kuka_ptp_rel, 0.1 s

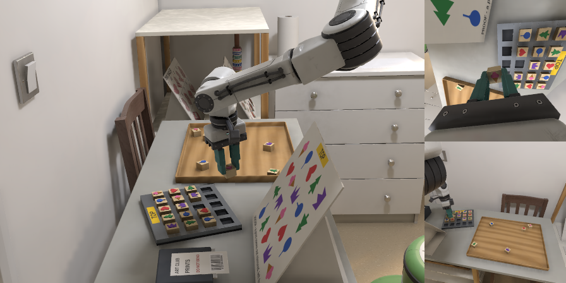R joints -82 79 116 99 -83 -67 42, 670 181 137, -6 -14 -99, 87 47 -12, 29. Torso joints 532. Base. Camera 611 1366 660, 8 -93 -36, -100 -7 -3

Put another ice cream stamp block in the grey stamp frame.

PTP_REL {A1 -0.48, A2 -1.40, A3 0.25, A4 -4.14, A5 -0.78, A6 0.32, A7 5.93}
GRIP(0.0)
